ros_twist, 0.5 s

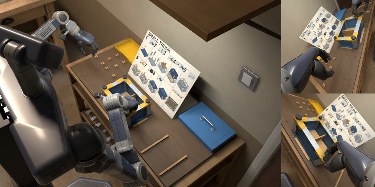R 388 48 139, 0 -1 -100, 90 43 0, 22, tips 15 28 124, 24 65 125, 5 65 126, -10 41 59, -22 41 53. L 416 453 220, 0 -1 -100, -76 65 0, 34, tips 15 -22 124, 24 -72 126, 6 -71 125, -10 -40 66, -22 -39 60. Base. Camera -33 -646 1222, 38 53 -76, 81 -59 0

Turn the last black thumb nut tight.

right_twist: {linear: {x: 0.000, y: -0.001, z: 0.000}, angular: {x: 0.00, y: 0.01, z: 1.63}}
right_gripper: {position: 0.022}
right_thumb: {thumb_x: 0.000, thumb_y: 0.004, thumb_z: 0.000}
right_index: {index_x: -0.002, index_y: -0.002, index_z: 0.000}
right_middle: {middle_x: 0.003, middle_y: -0.004, middle_z: 0.000}
right_ring: {ring_x: 0.000, ring_y: -0.002, ring_z: 0.016}
right_little: {little_x: 0.000, little_y: -0.004, little_z: 0.015}
left_twist: {linear: {x: 0.000, y: 0.000, z: 0.000}, angular: {x: 0.00, y: 0.00, z: 0.00}}
left_gripper: {position: 0.035}
left_thumb: {thumb_x: 0.000, thumb_y: 0.000, thumb_z: 0.000}
left_index: {index_x: 0.000, index_y: 0.000, index_z: 0.000}
left_middle: {middle_x: 0.000, middle_y: 0.000, middle_z: 0.000}
left_ring: {ring_x: 0.000, ring_y: 0.000, ring_z: 0.000}
left_little: {little_x: 0.000, little_y: 0.000, little_z: 0.000}
cmd_vel: {linear: {x: 0.000, y: 0.000}, angular: {z: 0.000}}
